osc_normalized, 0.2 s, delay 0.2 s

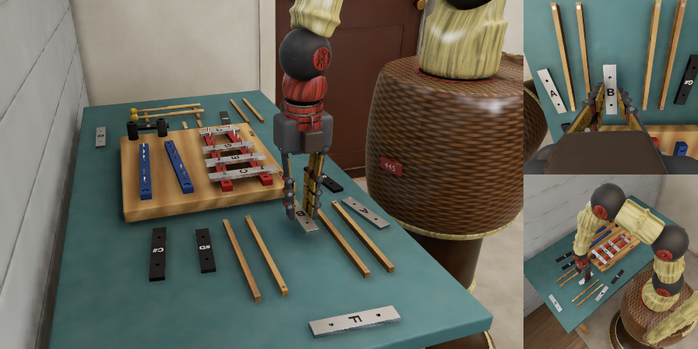R 474 40 53, 0 0 -100, 97 -23 0, 24. Base. Camera 908 618 488, -46 -76 -46, -85 52 -1

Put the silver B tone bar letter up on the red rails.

[-0.023, -0.236, 0.154, -0.004, -0.001, -0.237, 0.77, 0.000, 0.000, 0.000]
